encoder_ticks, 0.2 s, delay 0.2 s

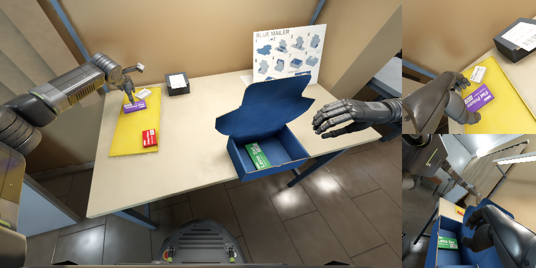R joints 23 63 2 86 134 -98 -70, 379 -359 982, -1 57 -82, 8 82 57, 24, tips 15 27 125, 21 66 125, 4 66 126, -13 67 122, -27 69 109. L joints 83 40 -82 65 55 -61 49, 678 321 874, -1 -1 -100, -96 -29 1, 70, tips 15 -4 124, 21 -89 125, 4 -89 125, -13 -90 122, -28 -91 108. Torso joints 256. Base. Head 0 49. Camera 106 -1 1336, 60 0 -80, 0 -100 0
2306,2761,2070,3025,3574,938,1252,24,15,27,125,21,66,125,4,66,126,-13,67,122,-27,69,109,2997,2499,1116,2786,2678,1352,2608,70,15,-4,124,21,-89,125,4,-89,125,-13,-90,122,-28,-91,108,256,0,0,2048,2048,2603

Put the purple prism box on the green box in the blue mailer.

2304,2761,2072,3026,3575,938,1252,24,15,27,125,21,66,126,4,66,126,-13,67,122,-27,69,109,2990,2457,1116,2689,2663,1372,2611,70,15,-5,124,21,-89,125,4,-90,125,-13,-90,122,-28,-91,108,256,0,0,2048,2048,2603
